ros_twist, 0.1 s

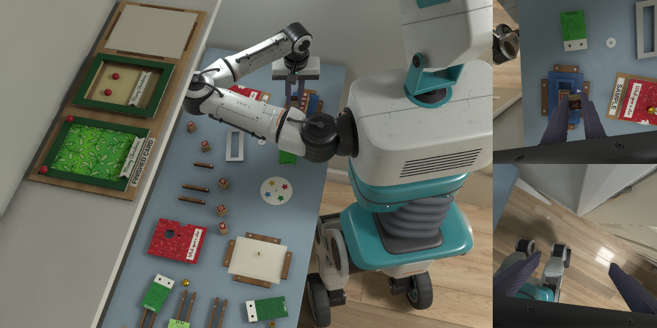R 293 -229 271, 0 0 -100, 0 -100 0, 128. L 356 226 89, 1 1 -100, 19 98 1, 21. Base. Camera -575 452 1313, 52 -3 -86, -16 -99 -6

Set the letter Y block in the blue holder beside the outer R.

right_twist: {linear: {x: 0.000, y: 0.000, z: 0.000}, angular: {x: 0.00, y: 0.00, z: 0.00}}
right_gripper: {position: 0.128}
left_twist: {linear: {x: -0.071, y: -0.051, z: -0.009}, angular: {x: -0.02, y: -0.08, z: -0.76}}
left_gripper: {position: 0.000}
cmd_vel: {linear: {x: 0.000, y: 0.000}, angular: {z: 0.00}}
